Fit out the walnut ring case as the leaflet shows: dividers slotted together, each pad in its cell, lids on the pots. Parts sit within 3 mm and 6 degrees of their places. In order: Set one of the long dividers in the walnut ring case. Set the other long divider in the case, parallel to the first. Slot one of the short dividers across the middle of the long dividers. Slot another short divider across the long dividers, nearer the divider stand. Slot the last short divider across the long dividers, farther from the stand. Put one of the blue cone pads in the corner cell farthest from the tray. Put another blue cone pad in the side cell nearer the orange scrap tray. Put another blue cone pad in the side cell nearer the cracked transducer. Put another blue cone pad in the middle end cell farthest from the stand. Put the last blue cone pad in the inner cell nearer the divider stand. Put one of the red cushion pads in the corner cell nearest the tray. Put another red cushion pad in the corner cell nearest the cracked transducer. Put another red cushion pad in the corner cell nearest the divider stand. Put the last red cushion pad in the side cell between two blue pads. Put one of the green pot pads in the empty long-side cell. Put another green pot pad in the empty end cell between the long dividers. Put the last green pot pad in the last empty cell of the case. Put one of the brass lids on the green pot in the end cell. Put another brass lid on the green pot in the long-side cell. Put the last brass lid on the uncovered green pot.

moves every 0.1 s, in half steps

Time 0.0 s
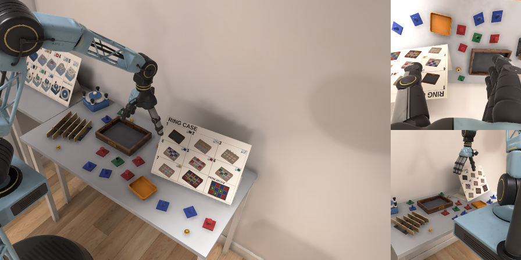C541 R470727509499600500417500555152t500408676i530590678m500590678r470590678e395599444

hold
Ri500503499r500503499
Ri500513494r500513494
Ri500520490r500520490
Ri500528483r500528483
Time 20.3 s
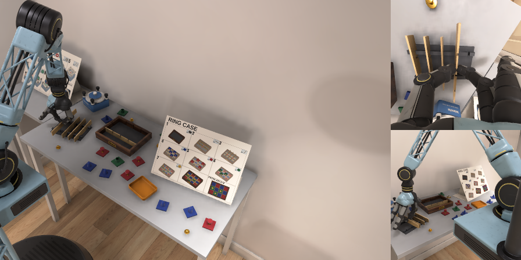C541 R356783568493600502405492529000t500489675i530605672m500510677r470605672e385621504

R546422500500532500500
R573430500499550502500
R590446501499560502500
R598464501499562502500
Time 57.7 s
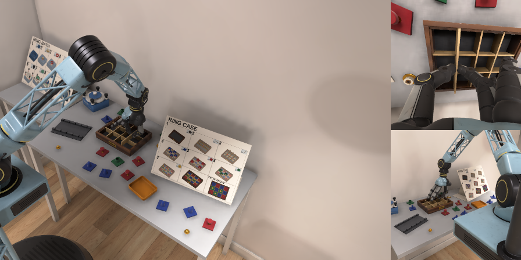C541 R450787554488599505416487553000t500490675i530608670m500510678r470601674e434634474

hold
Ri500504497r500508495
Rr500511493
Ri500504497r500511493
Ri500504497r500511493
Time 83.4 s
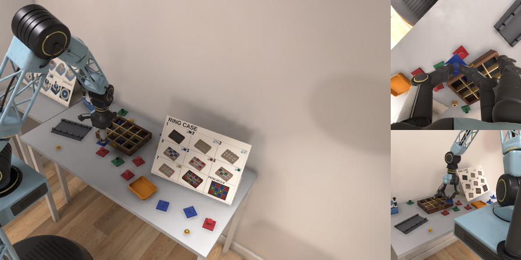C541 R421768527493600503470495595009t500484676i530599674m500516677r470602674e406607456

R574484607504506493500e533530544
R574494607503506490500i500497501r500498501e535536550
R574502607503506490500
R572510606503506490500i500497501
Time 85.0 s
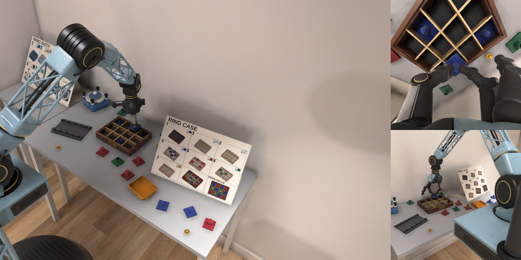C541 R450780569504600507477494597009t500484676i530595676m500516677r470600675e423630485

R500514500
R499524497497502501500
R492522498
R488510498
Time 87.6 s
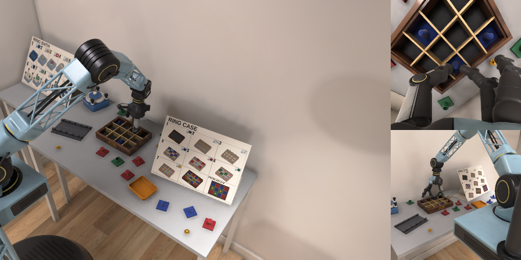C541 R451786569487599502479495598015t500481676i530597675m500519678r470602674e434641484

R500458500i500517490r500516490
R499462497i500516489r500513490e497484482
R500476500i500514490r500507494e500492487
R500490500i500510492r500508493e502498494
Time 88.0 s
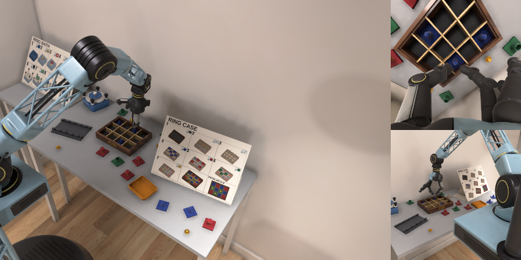C541 R451779569487599502479495598017t500479676i530619662m500519678r470617664e433638481

R500500500i500505495e500502500
Re502500501
Ri500502499
R497490491t500496500m500503500r500504496
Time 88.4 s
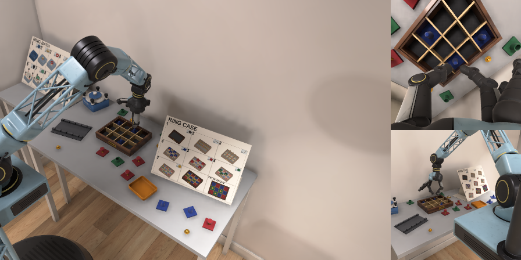C541 R451778569487599502479495598017t500479676i530624657m500519678r470622659e433638481

R491472476t500492500m500507500
R484456449500506500500t500492500m500508500
R477454418500516500500r500504496
R477464392499524502500
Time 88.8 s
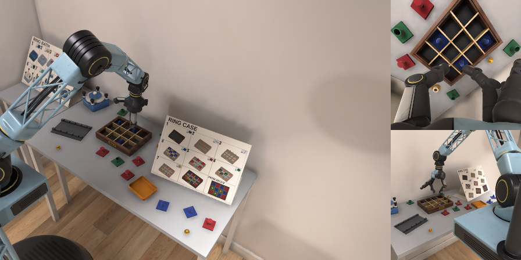C541 R448773562487599502482495598030t500473676i530625657m500526678r470622660e429629473

R481472379499528502500m500501500r500503497
R489480373499532502500
R496484371500534500500
R505488370500536500500
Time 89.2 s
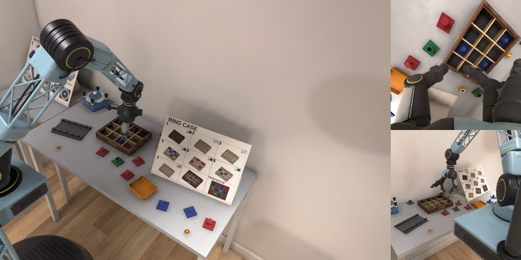C541 R445767538487599506502495600033t500471676i530625657m500527678r470621660e420615457

R515492371497538501500
R524496374497538501500r500503497
R532496376499538502500
R540500378499540502500
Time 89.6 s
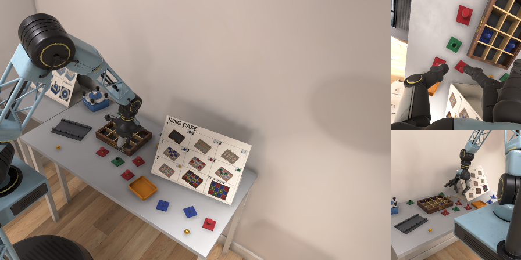C541 R449766509490599509531494595033t500471676i530625657m500527678r470620661e413607443

R549502381497540501500r500503497
R558506386498540499500
R565508390498540499500r500503497e503502451
R573512393500540500500r500503497e515508452
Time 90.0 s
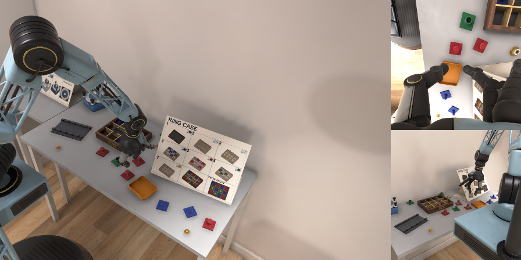C541 R460767486492599512557495582033t500471676i530625657m500527678r470619662e411606433

R581514401500538500500r500503497e523514459
R585518407498536499500r500507494e532518466
R590524413498534499500
R594530420498532499500r500508493
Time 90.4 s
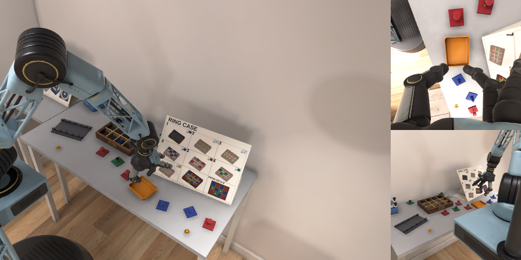C541 R477770467495599513576495565033t500471676i530625657m500527678r470622660e418610425

R597538430499530497500r500503497
R589546444499526497500
R571554459499518497500
R548552475
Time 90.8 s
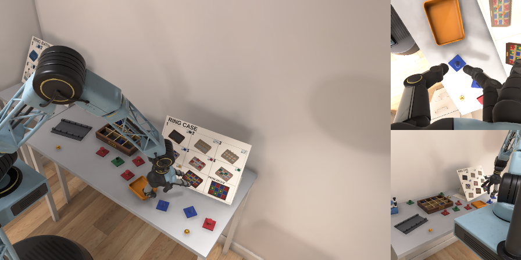C541 R495779454498599513587495550033t500471676i530625657m500527678r470625657e430619421

R524540491501502498500
R507522498
R500508500
R499502502
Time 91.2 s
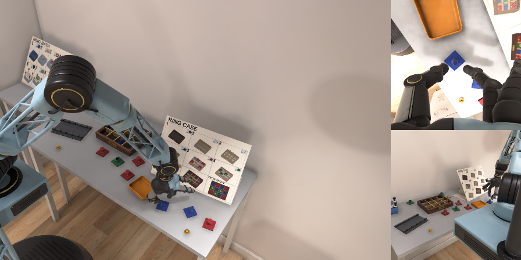C541 R498785453498599514587495549033t500471676i530625657m500527678r470625657e434623420

hold
hold
R497510501t500502500m500498500
R497520503498498499500t500505500m500495500
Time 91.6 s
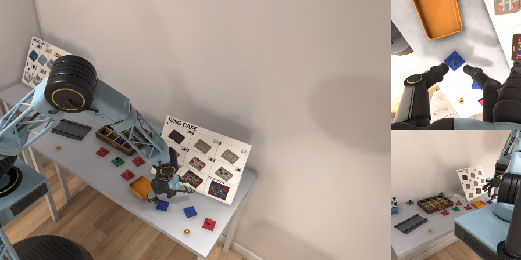C541 R497786453498599514587495549032t500471676i530625657m500527678r470625657e435623420

R497530503
R499532504500498500500t500505500m500495500
R497526501t500505500m500495500
R500518500t500505500m500495500
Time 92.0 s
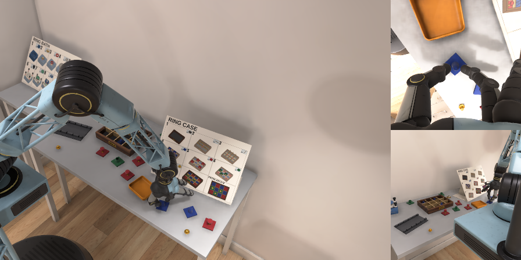C541 R497792454498599513586495550020t500477676i530625657m500520678r470625657e438627421

Rt500505500m500495500
Rt500505500m500495500
R500500500t500505500m500495500
Rt500505500m500495500
Rt500502499i500499501m500496498r500499501
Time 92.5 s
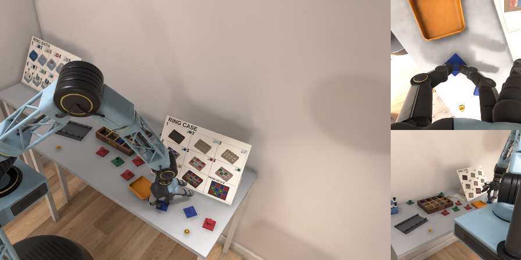C541 R497792454498599513586495550010t500482676i530625657m500516679r470625657e439627421

Rt500504498i500496503m500491496r500495505
Rt500508496i500493506m500487494r500493506
Ri500493506r500493506
Rt500508497i500492506m500487495r500492506
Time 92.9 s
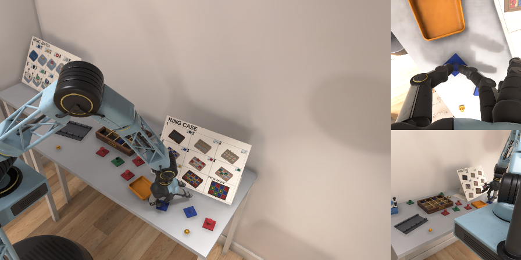C541 R497793454498599513586495550009t500483675i530618663m500515678r470618663e439627421

R498486499i500492506r500492506
R497464501i500492506r500492506
R487434509i500492505r500492505
R471412520498502499500i500492505r500492505
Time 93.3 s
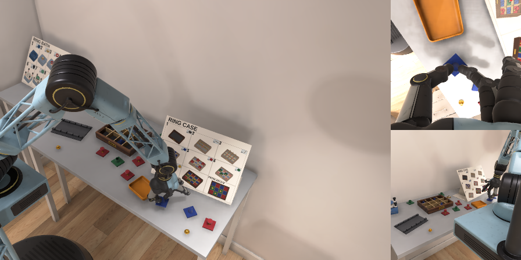C541 R496784455499599513586495550009t500483675i530608670m500515678r470608670e434623421

R448404538496506499500
R432412556496508499500i500494503r500493504
R421430574496508499500
R418446583494508498500i500495502
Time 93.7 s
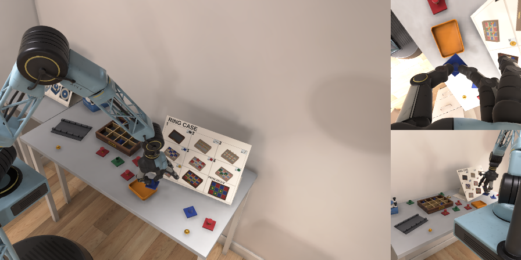C541 R482767466501599511589494545009t500483675i530601674m500515678r470601674e417609429

R419458594494510498500i500495502r500497501
R421468601494510500500i500495502e442472558
R428478605496510501500i500496502r500498501e457482550
R438486606496510499500r500496501e468490549
